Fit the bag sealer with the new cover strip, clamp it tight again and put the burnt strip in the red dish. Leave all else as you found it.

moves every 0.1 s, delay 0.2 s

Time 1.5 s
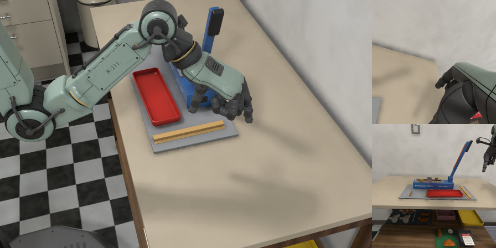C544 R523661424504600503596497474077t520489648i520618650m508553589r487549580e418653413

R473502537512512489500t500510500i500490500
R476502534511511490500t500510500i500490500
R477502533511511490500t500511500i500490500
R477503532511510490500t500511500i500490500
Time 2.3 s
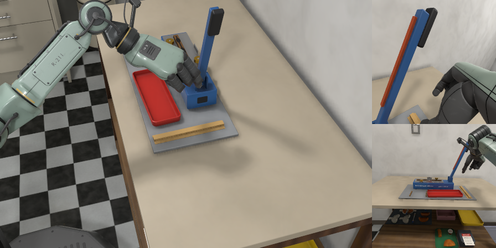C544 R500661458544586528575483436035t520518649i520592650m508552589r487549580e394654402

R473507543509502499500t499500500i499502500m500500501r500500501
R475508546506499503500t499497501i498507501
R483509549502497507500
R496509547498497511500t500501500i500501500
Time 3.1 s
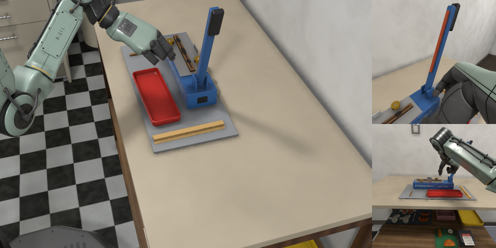C544 R486667494540585534571494430030t519522649i520590650m508552590r487549580e406653420

R532501521488501515500
R530502520488501514500
R527503519490500512500
R525503517491500511500
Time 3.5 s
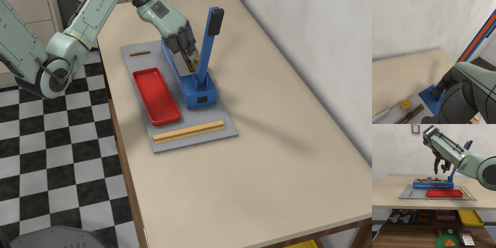C544 R499669504519597516571498430030t519522649i520590650m508552590r487549580e422646444

R520507513493500509500
R511516506496500505500
R503519502
R500510500500500500500
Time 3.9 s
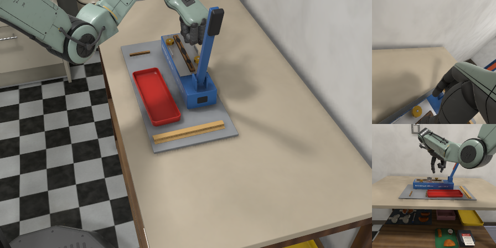C544 R509671511501600501571500430030t519522649i520590650m508552590r487549580e436634460

hold
R500500500
hold
R500503501t500503500i500497500
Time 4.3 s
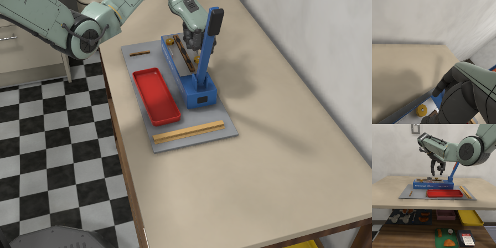C544 R510676511500600500571500430030t519522649i520590650m508552590r487549580e437633461

R500508503501500500500t500507500i500494500
R501511504t500510500i500491500
R501512502t500511500i501489500
R500511501t500511500i501489500
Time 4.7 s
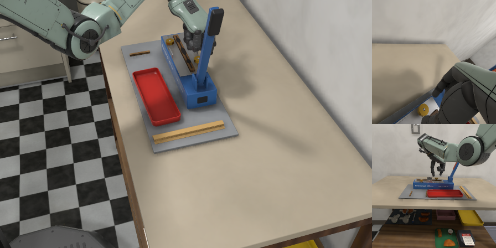C544 R510678512500600500571500430026t519525649i520587650m508552590r487549580e436633461

R499511500t500504499i500495499m500500499r500500499
R500509500t500499500i500499500m500501500
R500506499t500501500i500498500
Rt501507499i501493499m500500498r500500498
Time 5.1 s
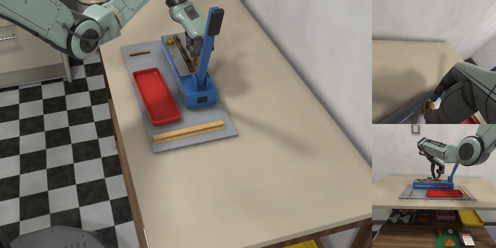C544 R510683513500600501571501430007t520537649i521575650m508552589r487549580e436633461

R500501500t500509498i501492498m500499497r500500497
Rt501511498i502491498m500500496r500500497
Rt501511497i502490497m500500496r500500497
R501500500501495502500t501512497i502489497m500500497r500501497
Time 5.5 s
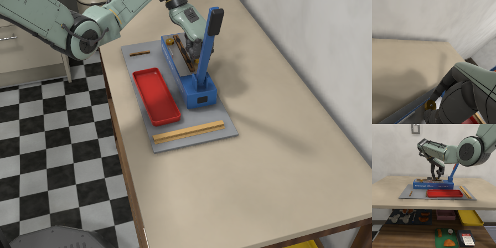C544 R510685513500600501571501429009t520535649i521575650m508553588r487549578e436633460

R502500500504484505500t501513497i501488497m500500497
R502499499505473506500t501513496i501487496r500501498
R502499499503466504500t502514496i502486496m500500498
R501499501502463502500t502516495i503485495m500500498r500500498
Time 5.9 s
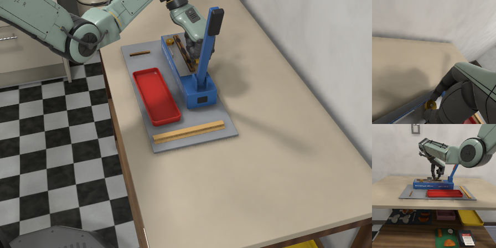C544 R510685513496600503578505438008t519536649i521575650m508553583r487550574e436635458

R501499501501463501500
R500499501500464500500t502518495i503484495m500500498
R500499501500469500500t502519495i502483495r500500499
R500500501501483500500t502520494i502482494
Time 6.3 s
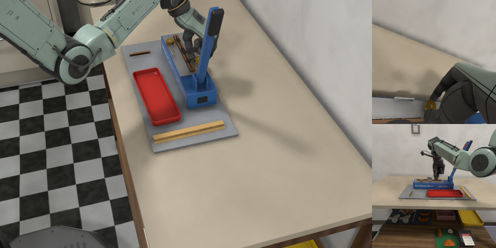C544 R510684513490599501599511488008t519536649i522575650m508553581r487550572e432642447

hold
R500500500t502521493i503480493m500500498r499501498
Rt503522493i504479493m500501498
Rt502514496i502487496m500500499r500500499
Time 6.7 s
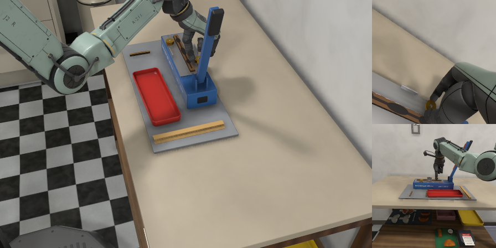C544 R510684513490599498598510516008t519537649i521575650m508553580r487550571e431644443

R500499500t500502500i500498500m500500501r501499501
R499498500500497498500t500499500i499500500
R497496500501490494500i500501500m500500501r500500501
R490496502502487492500t500499499
